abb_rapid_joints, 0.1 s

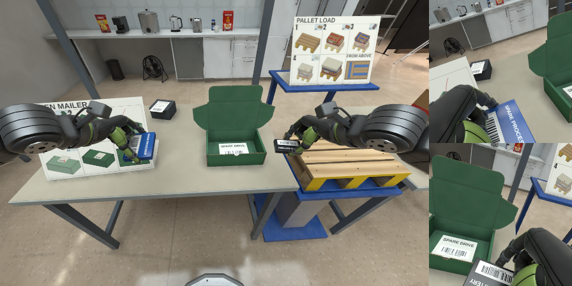R joints 69 74 -54 131 64 -68 74, 450 -224 231, 16 37 -92, 98 -15 11, 27, tips 12 15 124, 17 68 125, 6 45 62, -10 43 56, -22 42 50. L joints 100 77 -87 133 67 -61 78, 440 215 237, 15 -38 -91, -99 -13 -11, 63, tips 15 6 124, 15 -99 126, 6 -45 62, -10 -43 56, -22 -42 51. Torso joints 382. Base. Head 0 43. Camera 105 -1 556, 73 0 -68, 0 -100 0
T_ROB_R: MoveAbsJ [68.8,73.5,-54.0,131.5,64.0,-68.4,73.8], vmax, fine, tool0;
T_ROB_R: g_MoveTo 26.9;
T_ROB_R: Set_thumb [12.4,14.8,124.3];
T_ROB_R: Set_index [17.1,68.3,125.4];
T_ROB_R: Set_middle [6.4,45.0,62.4];
T_ROB_R: Set_ring [-10.4,42.8,55.8];
T_ROB_R: Set_little [-22.0,41.7,50.5];
T_ROB_L: MoveAbsJ [100.0,76.6,-87.2,133.0,67.1,-60.9,77.9], vmax, fine, tool0;
T_ROB_L: g_MoveTo 63.3;
T_ROB_L: Set_thumb [14.9,6.3,124.2];
T_ROB_L: Set_index [15.1,-99.2,125.5];
T_ROB_L: Set_middle [6.1,-44.7,62.5];
T_ROB_L: Set_ring [-10.5,-42.6,55.6];
T_ROB_L: Set_little [-22.1,-41.9,50.6];
Set_torso [381.6];
Set_base [0.0,0.0,0.0];
Set_head [-0.1,42.9];

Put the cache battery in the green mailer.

T_ROB_R: MoveAbsJ [68.9,73.5,-54.0,131.6,64.0,-68.6,74.0], vmax, fine, tool0;
T_ROB_R: g_MoveTo 11.9;
T_ROB_R: Set_thumb [16.6,42.1,118.4];
T_ROB_R: Set_index [19.2,44.0,116.8];
T_ROB_R: Set_middle [6.4,44.7,63.1];
T_ROB_R: Set_ring [-10.6,43.1,55.8];
T_ROB_R: Set_little [-21.2,40.8,51.0];
T_ROB_L: MoveAbsJ [100.0,76.8,-87.2,133.1,67.2,-60.8,77.7], vmax, fine, tool0;
T_ROB_L: g_MoveTo 48.1;
T_ROB_L: Set_thumb [16.5,-23.6,126.2];
T_ROB_L: Set_index [16.0,-71.6,127.9];
T_ROB_L: Set_middle [6.1,-44.8,62.4];
T_ROB_L: Set_ring [-10.7,-42.8,55.3];
T_ROB_L: Set_little [-21.7,-41.9,50.5];
Set_base [9.4,-27.9,0.6];
Set_head [0.0,42.9];
